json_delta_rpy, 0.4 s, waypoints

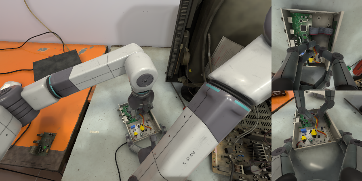R 427 12 24, 82 26 -51, 31 -95 1, 112, tips 0 -66 146, 12 63 147, -12 63 147. L 497 35 35, -1 0 -100, 47 -88 0, 0, tips 0 2 143, 12 -10 145, -12 -2 145. Camera 225 11 536, 61 9 -79, 11 -99 -3

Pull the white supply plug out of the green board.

{"right": {"position": {"x": 0.5, "y": -0.6, "z": -0.3}, "rotation": {"roll": 0.5, "pitch": 0.5, "yaw": -0.1}, "grip": 0.77, "thumb": {"thumb_x": 0.0, "thumb_y": 30.5, "thumb_z": 1.5}, "index": {"index_x": 0.0, "index_y": -9.1, "index_z": 1.9}, "middle": {"middle_x": 0.0, "middle_y": -33.7, "middle_z": 1.9}}, "left": {"position": {"x": 0.2, "y": -3.0, "z": -9.5}, "rotation": {"roll": -0.1, "pitch": 0.0, "yaw": 0.0}, "thumb": {"thumb_x": 0.0, "thumb_y": -15.7, "thumb_z": -9.5}, "index": {"index_x": 0.0, "index_y": 12.9, "index_z": -5.8}, "middle": {"middle_x": 0.0, "middle_y": 11.2, "middle_z": -5.9}}}
